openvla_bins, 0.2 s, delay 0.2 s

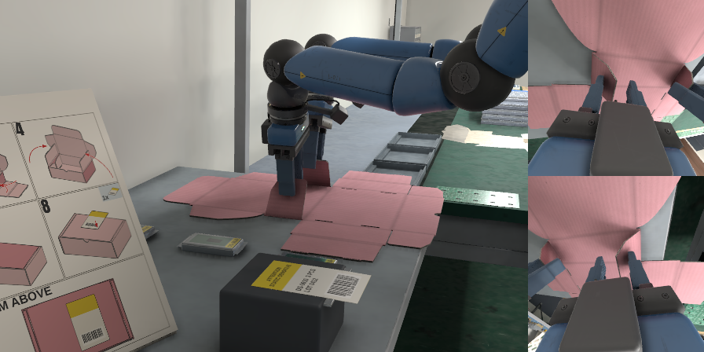R 97 -27 1302, -9 100 3, 30 0 95, 43. L 49 10 1161, 6 88 46, 31 -46 83, 43. Base. Camera 358, 2 -97 -25

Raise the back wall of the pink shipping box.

147 130 123 139 126 150 82 123 133 125 116 131 124 81 128 128 128
